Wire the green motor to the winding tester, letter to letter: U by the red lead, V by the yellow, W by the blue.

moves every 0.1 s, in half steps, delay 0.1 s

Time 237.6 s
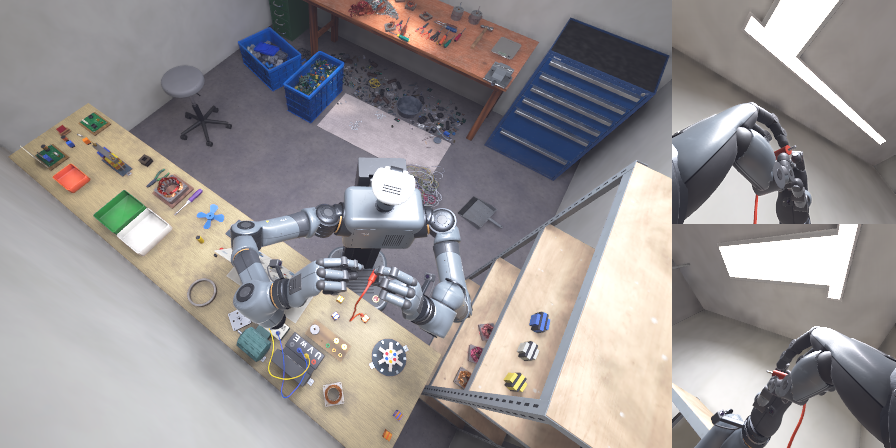C565 R511656294597522504522403514006t524532624i525568625m506540564r487538560e433728346 L521652294408485536490598516001t517466607i525444609m506455564r486457556e604759300

hold
L498500501
hold
hold
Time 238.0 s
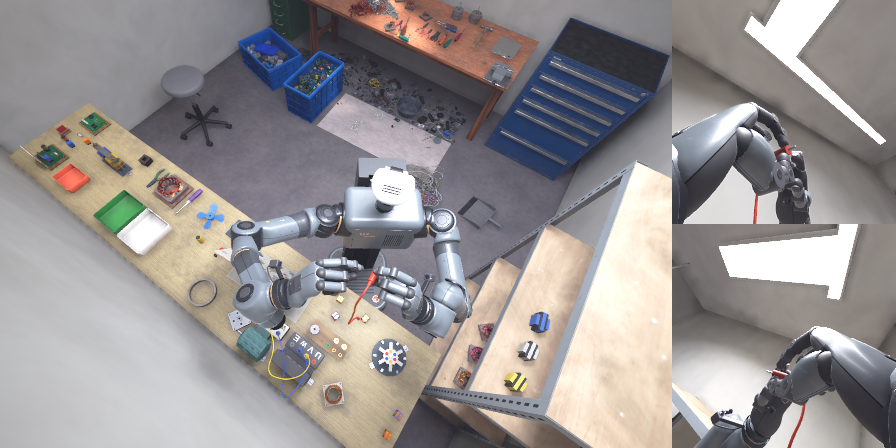C565 R511656294597522504521403514006t524532624i525568625m506540564r487538560e433728346 L520652294408485536490598516001t517466607i525444609m506455564r486457556e604759300

hold
hold
R504496498502498499500
R509492496502496499500
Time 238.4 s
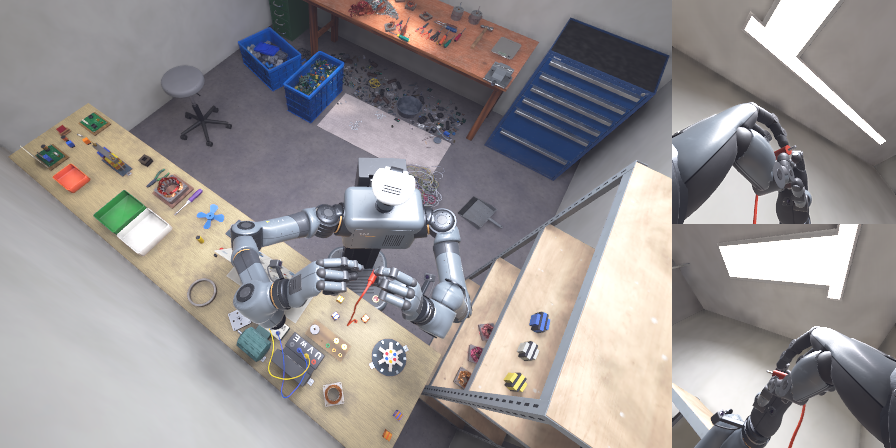C565 R511656294597522504521403514006t524532624i525568625m506540564r487538560e434728345 L520652294408485536490598516001t517466607i525444609m506455564r486457556e604759300

R514488492502496499500
R518486487502494499500
R521484484504494498500
R524484485504494498500
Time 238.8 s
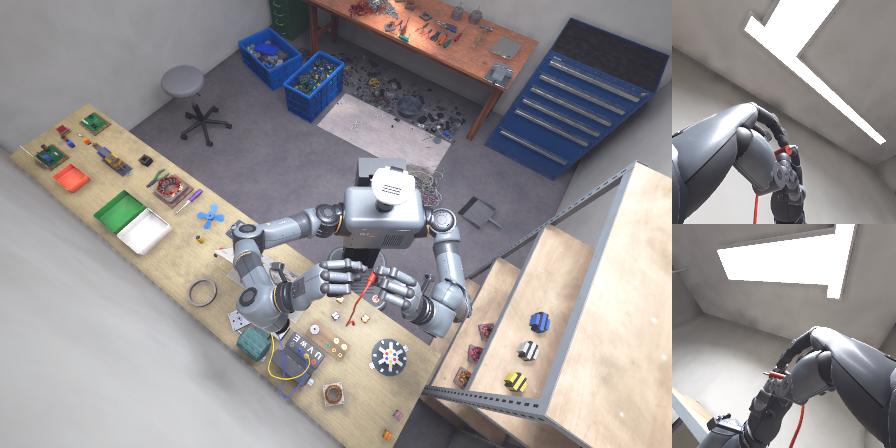C565 R514653292597521508520403513006t524532624i525568625m506540564r487538560e437726340 L520652294408485536490598516001t517466607i525444609m506455564r486457556e604759300

R522490486
R521496488
R516498493500500500500
R515502493 L495500504
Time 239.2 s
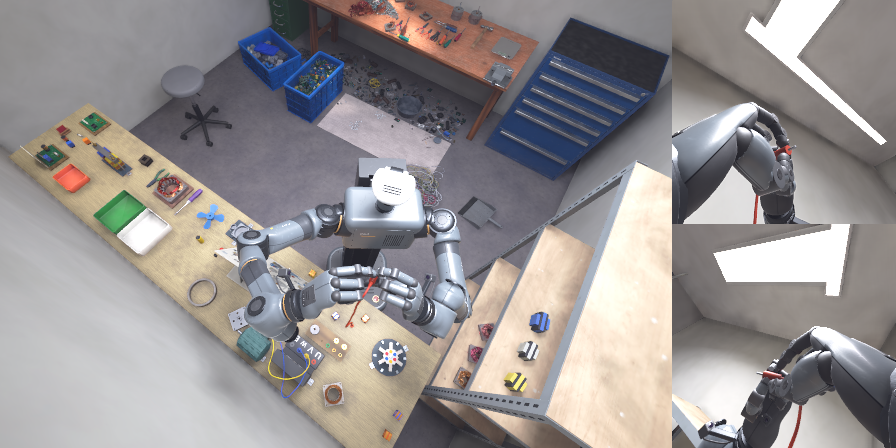C565 R518651289597520511519403512006t523532624i525568624m506540564r487538560e441725336 L521652294408484535489598517000t517466607i525444609m506455564r486457556e604759300

Rt500501500 Lt501494499
Lt501494498
L497500499500500500500
hold
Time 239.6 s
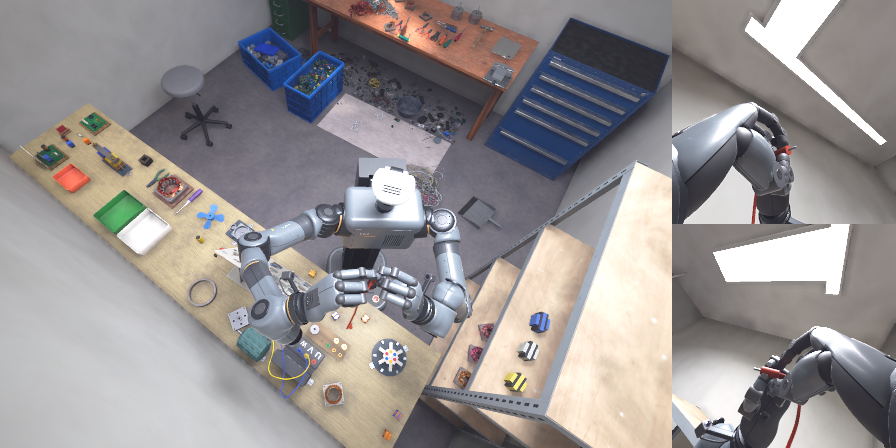C565 R519652288597520511519403512005t524532624i525567624m506540564r487538560e441725335 L521652294408484536489598516001t517466608i525444609m506455564r486457556e604759300

L498500501
R503500503
hold
hold
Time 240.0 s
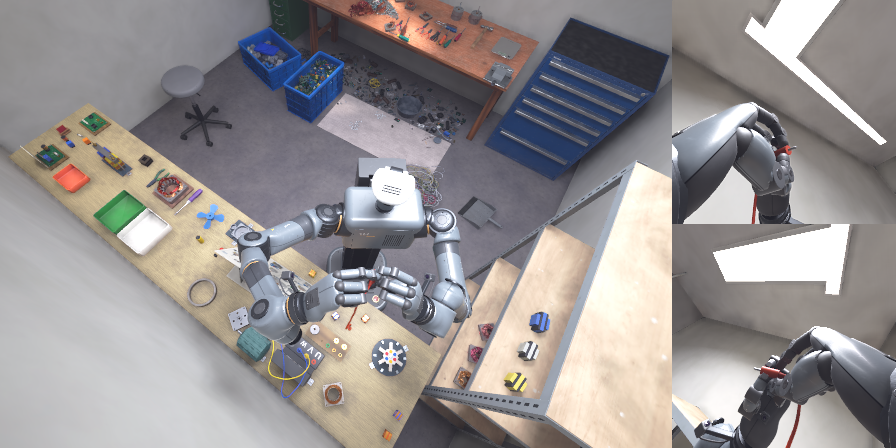C565 R520652288597520511519403512005t524532624i525567624m506540564r487538560e441725335 L521652294408484535489598516001t517466607i525444609m506455564r486457556e604759300

hold
hold
hold
hold
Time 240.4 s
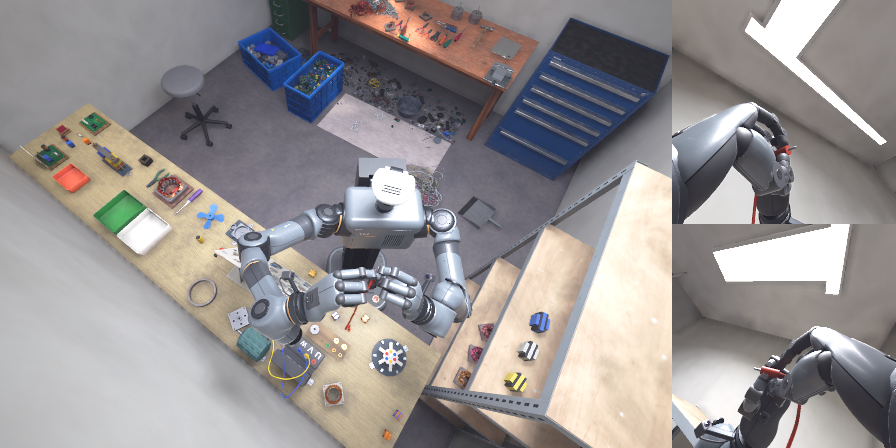C565 R520652288597520511519403512005t524532624i525567624m506540564r487538560e441725335 L521652294408484535489598516001t517466607i525444609m506455564r486457556e604759300

hold
hold
hold
hold
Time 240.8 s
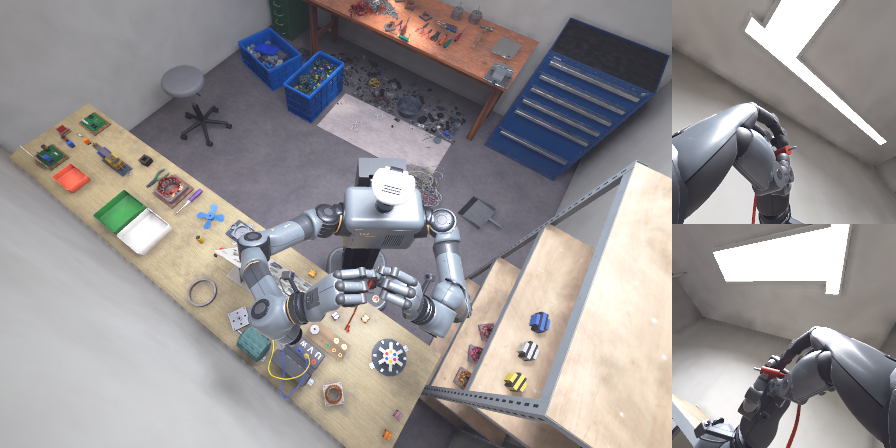C565 R520652288597520511519403512005t524532624i525567624m506540564r487538560e441725335 L521652294408484535489598516001t517466607i525444609m506455564r486457556e604759300

R498504505
R497506508
R497504508
hold
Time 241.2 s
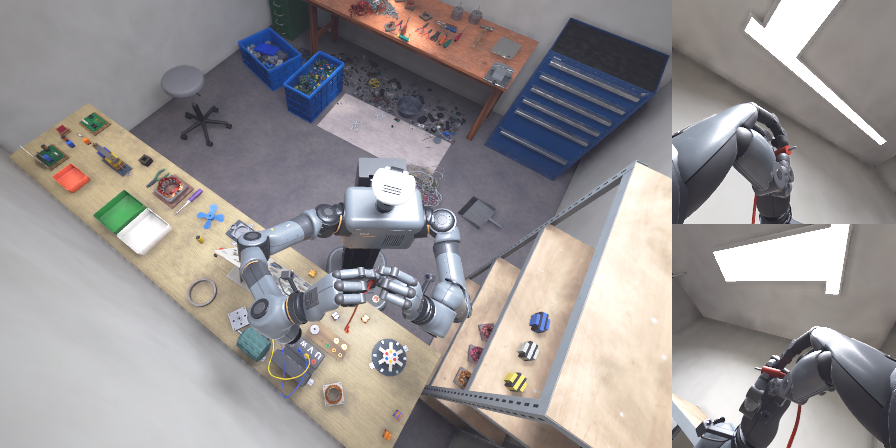C565 R519652288597520510519403512005t524532624i525568624m506540564r487538560e440726336 L520652294408484536489598516001t517466607i525444609m506455564r486457556e604759300

hold
hold
Rt500502500i500498500
Rt501515496i499488497
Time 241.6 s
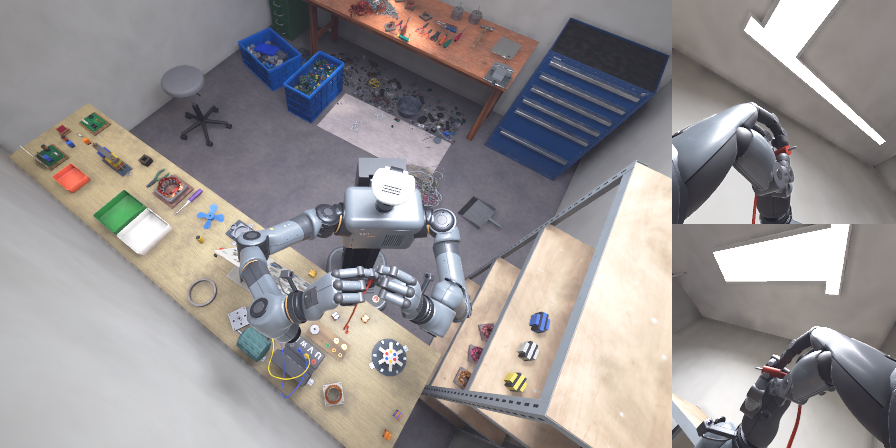C565 R519652288597520510519403512005t524532624i525568624m506540564r487538560e440726336 L520652295408484536489598516001t517466607i525444609m506455564r486457556e604759300

Ri499485495
Ri499485495
Rt503519493i499485494
Rt504523491
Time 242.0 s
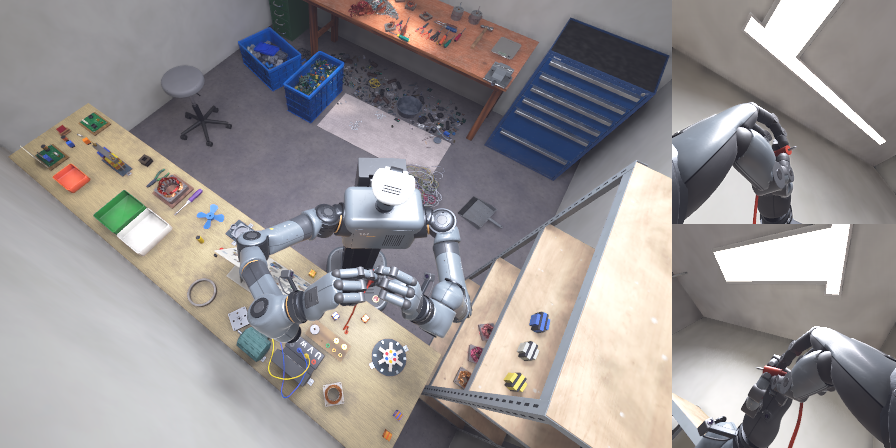C565 R519653289597521510519403512000t523538623i525561623m506540564r487538560e440726336 L520652294408484536490598516000t517466607i525444609m506455564r486457556e604759300

R501500502
Ri499485494
Rt504520492
hold
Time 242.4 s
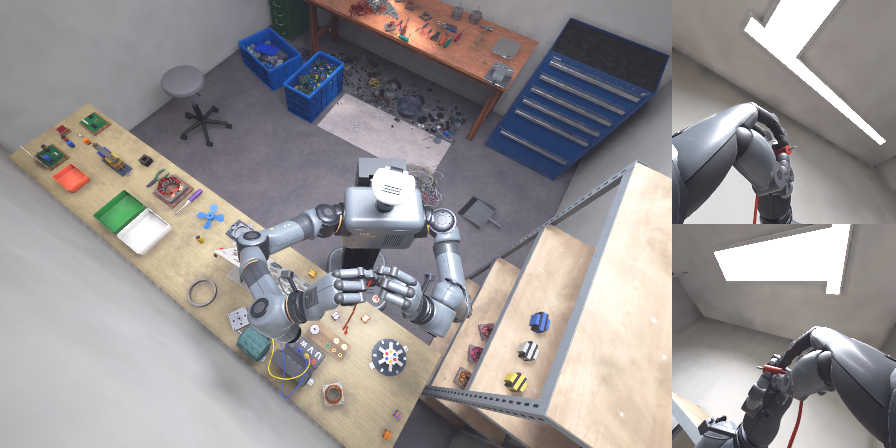C565 R519653288597521510519403512000t524540623i525562623m506540564r487538560e440726336 L520652294408484536490598516000t517466607i525444609m506455564r486457556e604759300

hold
Lt501496499i500505497
L503502497t500499500i500501499
Lt500501500i500499500
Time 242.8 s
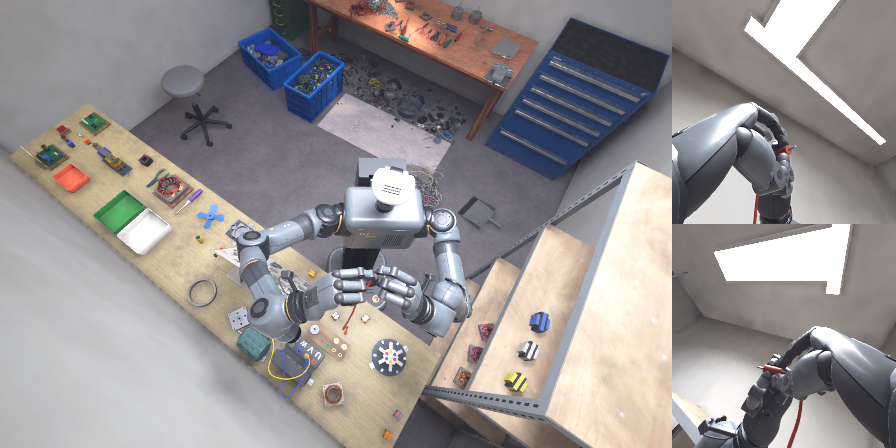C565 R519653288597521510519403512000t524540623i525562623m506540564r487538560e440726336 L520652294408484536490598516001t518466607i525443609m506455564r486457556e604759300

L506502495t500502500i500499500
L520502487t499503500i500498500
L537506475t499503500i500498500
L551520462495498498500t499507500i501492499m500501503r500501502
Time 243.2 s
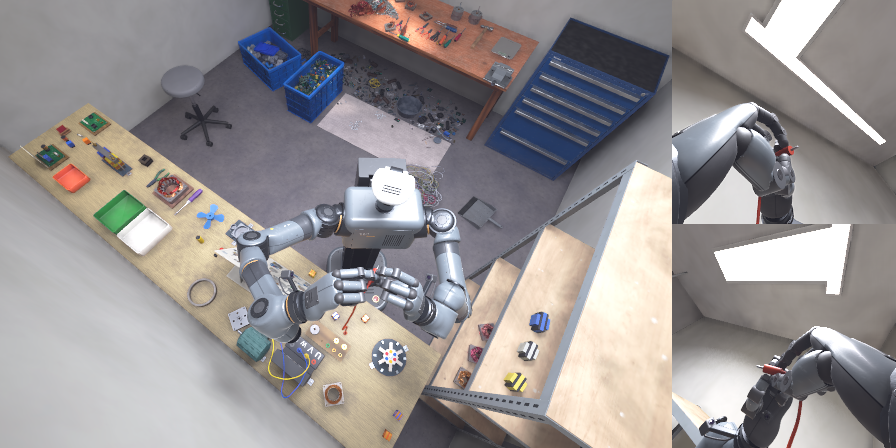C565 R519653289597521510519403512000t524540623i525562623m506540564r487538560e440726336 L523652293408484536490598516004t518469608i525441609m506455564r486457556e605761300

L556536459487498495500t500512500i501487500m500501507r500501505e510526502
L551558462476498491500t500515501i501484500m500502507r500501505e508528503
L543574468470498487500t500511502i501486501m500500507r500501505
L535582471467496484500t500507501i501492501m500500505r500501505
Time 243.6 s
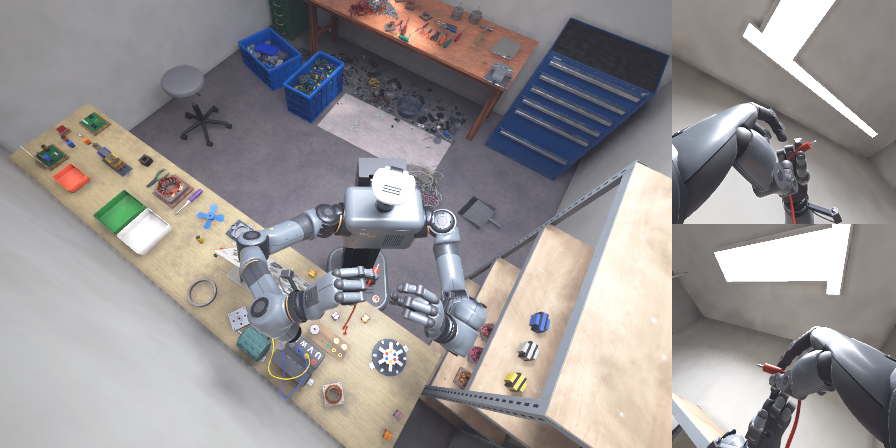C565 R519653289597521511519403512000t525540623i525562623m506540564r487538560e440725336 L534663284406494535494600503024t517482608i526427609m506457570r487458561e607767301

L531580475465496485500r500501504
L526582480465496485500r500501503
L521582484467496484500m500500501r500501502
L515582489467496484500e519510503
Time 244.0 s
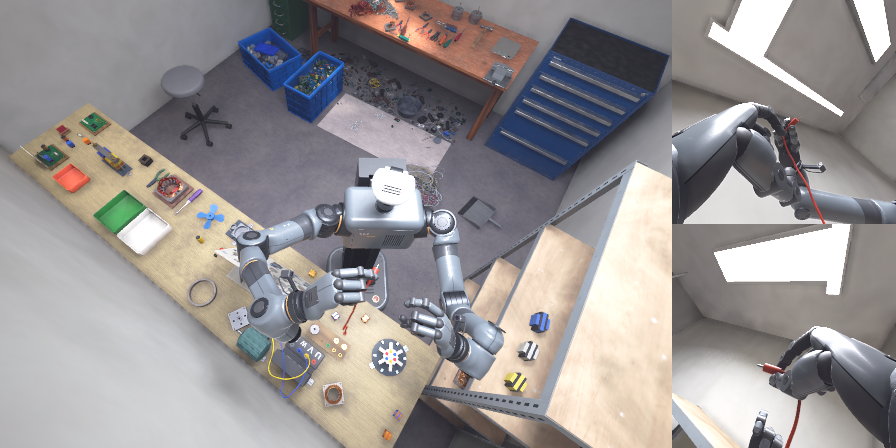C565 R519653289597521511519403512000t525540623i525562623m506540564r487538560e440725336 L541682279406512530506597478031t517486609i527421610m506457574r487459566e609772302

L507584492467496484500e520514504
L502584495467496484500e515514504
L499584498467496484500
L498584501467496484500
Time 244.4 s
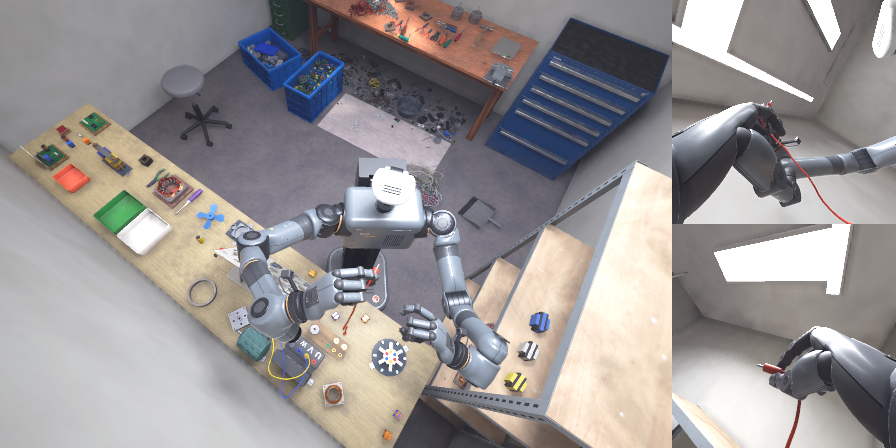C565 R519653289597521511519403512000t525540623i525562623m506540564r487538560e440725336 L542701276407530522517588455031t517486609i527421610m506457575r487460567e612776303

L498586501466496482500
L498584501467496484500
L497584499467496484500
L496586500467496484500
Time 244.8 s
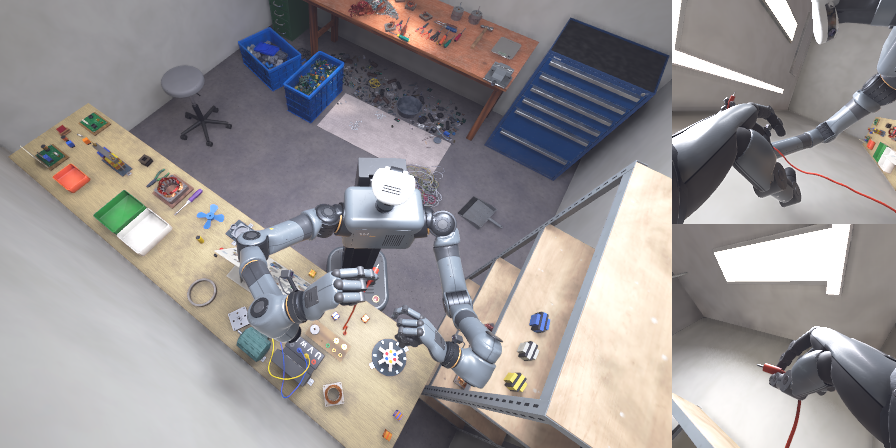C565 R519653289597521511519403512000t525540623i525562623m506540564r487538560e440725336 L542721276411544509529571435031t517486609i527421610m506457575r487460567e615782306

L496586502467496484500e524526514
L496586502467496484500
L496586502467496484500
L492584506467496486500
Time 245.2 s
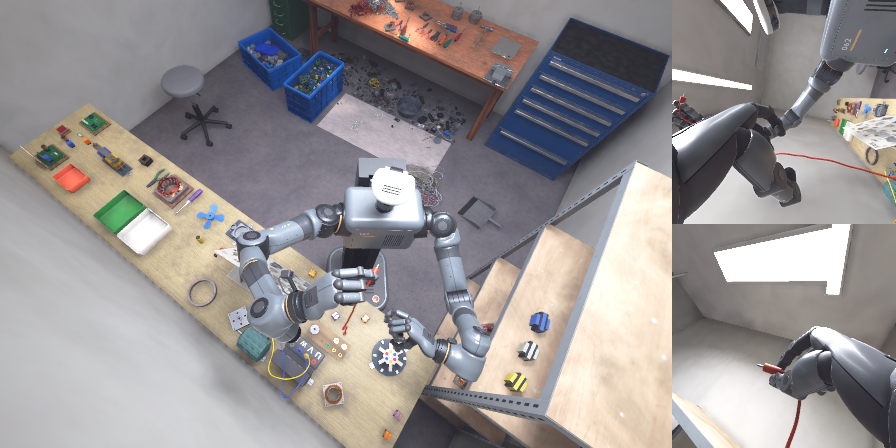C565 R519653289597521511519403512000t525540623i525562623m506540564r487538560e440726336 L541740275417555493538548421031t517486609i527421610m506457575r487460567e619789309

L487586510467496486500
L480588513467496484500
L475586518467496484500
L475578518470496487500
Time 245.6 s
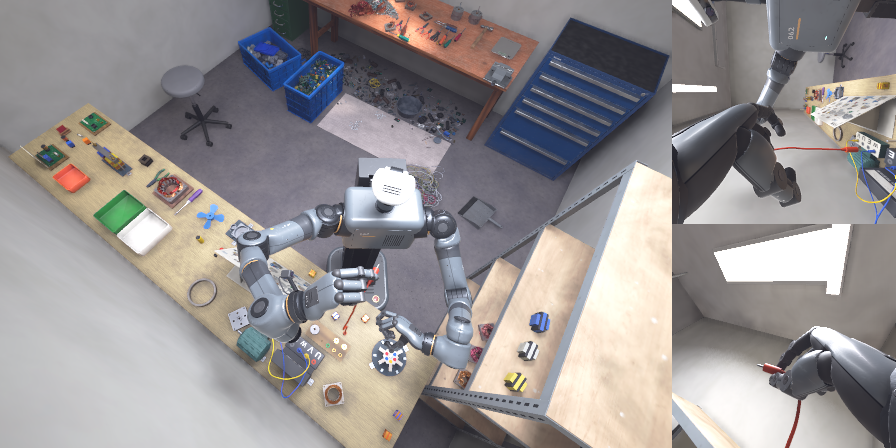C565 R519653289597521511519403512000t525540623i525562623m506540564r487538560e440726336 L538760277424560475545522414031t517486609i527421610m506457575r487460567e623797315

L479564516475496489500
L483550512481498491500
L490534507486498493500
L495518504
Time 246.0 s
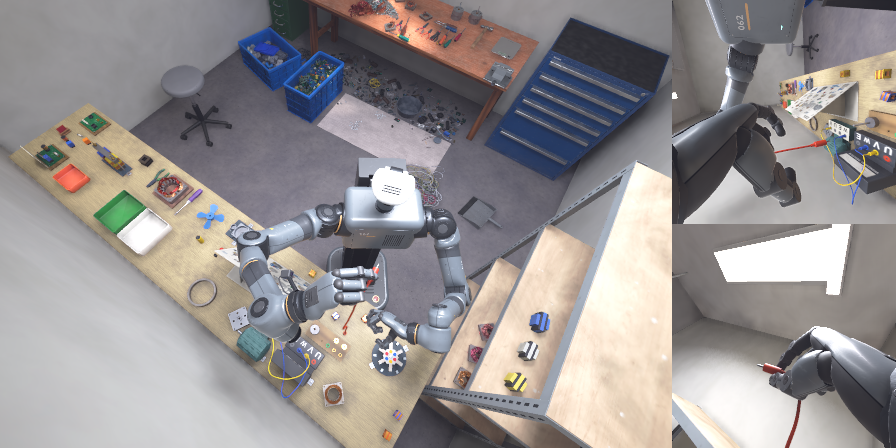C565 R519653289597521511519403512000t525540623i525562623m506540564r487538560e440726336 L533773279429560463548503412031t517486609i527421610m506457575r487460567e625802319

hold
hold
hold
Lt508486501i499506503m500502492r500502494
Lt508473499
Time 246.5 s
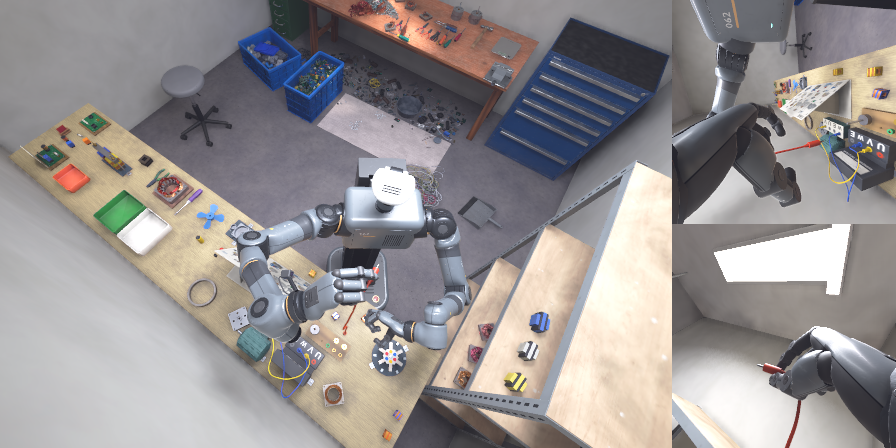C565 R519653289597521511519403512000t525540623i525562623m506540564r487538560e440726336 L533775279430560462549501413031t517486609i527421610m506457575r487460567e625802319

Lt506473498i499506503m500502493r500502494
Lt502480497i499507502m500502496r500501497
Lt501490499i499507502
Li499507502
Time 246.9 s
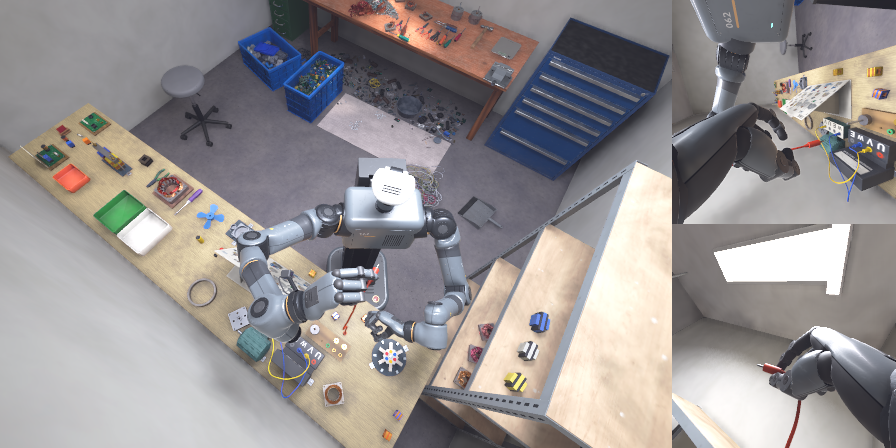C565 R519653289597521511519403512000t525540623i525562623m506540564r487538560e440726336 L533775279430560462549501413000t525458608i526430614m506459566r487462560e625802319

Lt500499502i499507501
Lt500501504i499507501
Lt500503506i499507501
Lt500503506
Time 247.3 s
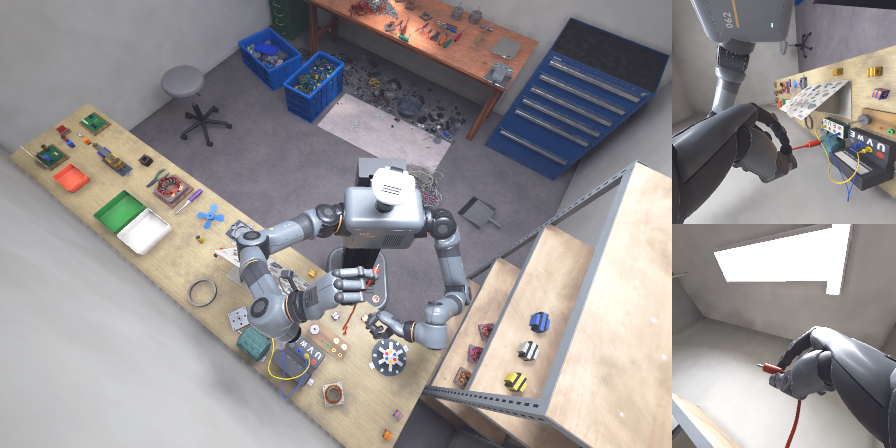C565 R519653289597521511519403512000t525540623i525562623m506540564r487538560e440726336 L533775279430560462549501413000t525456611i525438616m506460565r487462560e625802319

Lt500503506i500502502
Lt499503505i500499503
L498500501t499503504
L493508503500498500500t499503503i500497503
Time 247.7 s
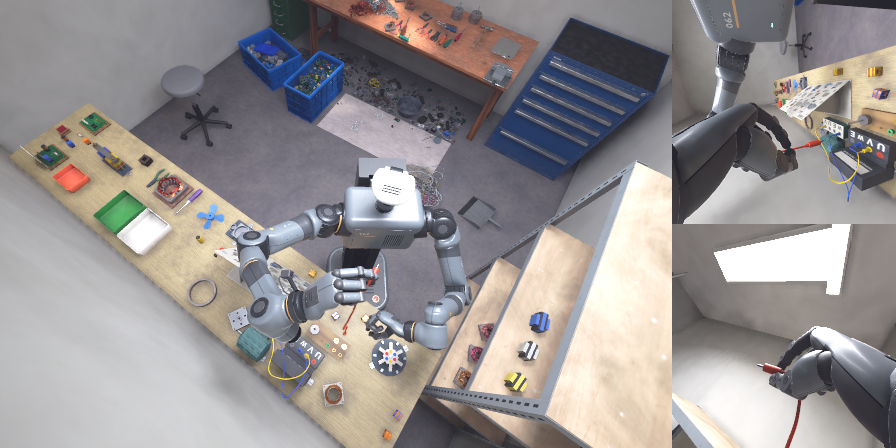C565 R519653289597521511519403512000t525540623i525562623m506540564r487538560e440726336 L533775279430560462549501413000t524460619i525440619m506460565r487462560e625802319

L486518508500496500500t499503503i500496503
L479528512501494502500t499504503
L472536515501490502500t499505503i500496502
L466540517501488502500i500496502
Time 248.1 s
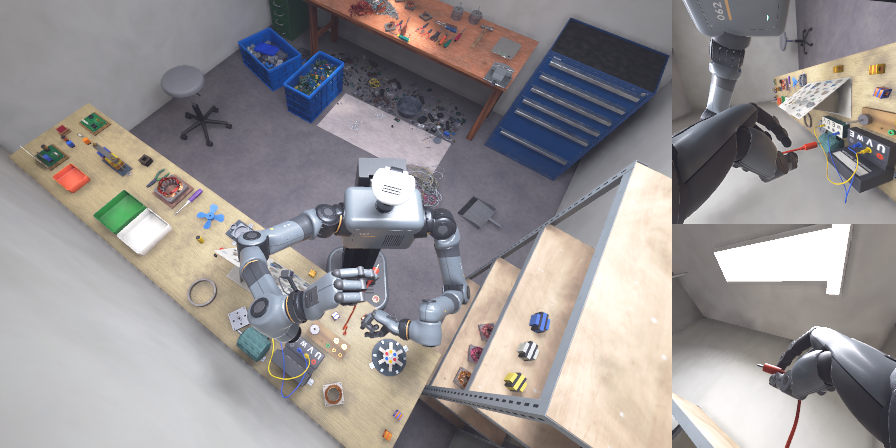C565 R519653289597521511519403512000t525540623i525562623m506540564r487538560e440726336 L529781281432560458553502415000t523465622i525436623m506460565r487462560e625806322

L464544518501490502500t500503502i500496502
L463544516503490501500
L464540512501488502500
L462528499501492502500
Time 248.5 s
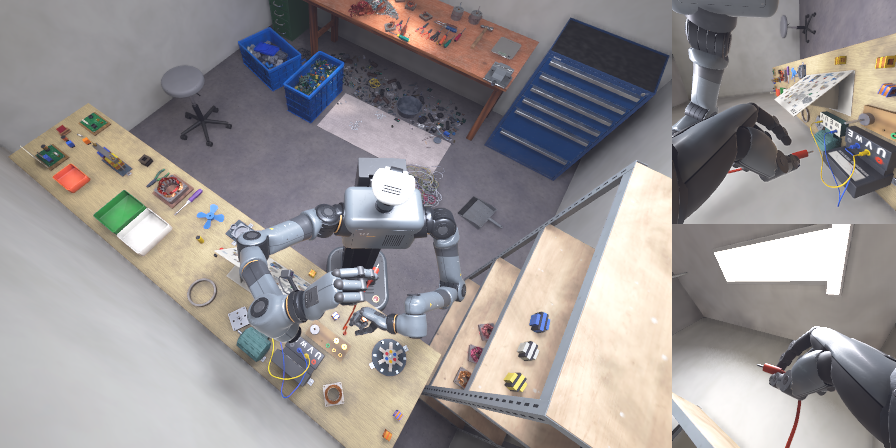C565 R519653289597521511519403512000t525540623i525562623m506540564r487538560e440726336 L521790284435560453560504420005t523468624i525432625m506460565r487462560e623811326

L464514488
L472504482
L482500484
L490500493
